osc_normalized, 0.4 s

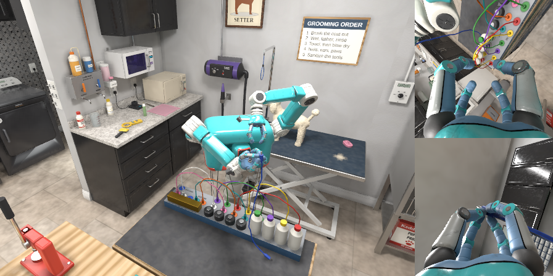R 659 -71 1432, 69 20 69, 13 91 -39, 6, tips 0 -4 121, 14 0 122, 0 15 122, -6 0 123. L 374 12 1330, 59 -11 -80, -69 -58 -43, 44, tips 0 29 123, 29 0 123, 0 -29 123, -29 0 123. Base. Camera 1381 -332 1923, -87 9 -48, 11 99 -1

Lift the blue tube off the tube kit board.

[0.070, 0.205, 0.220, -0.140, -0.140, 0.183, 1.00, 0.000, 0.019, -0.011, -0.022, 0.000, -0.013, 0.000, -0.028, -0.016, 0.027, 0.000, -0.015, 0.000, 0.000, 0.000, 0.000, 0.000, 0.000, 0.29, 0.000, 0.000, 0.000, 0.000, 0.000, 0.000, 0.000, 0.000, 0.000, 0.000, 0.000, 0.000, 0.000, 0.000, 0.000]
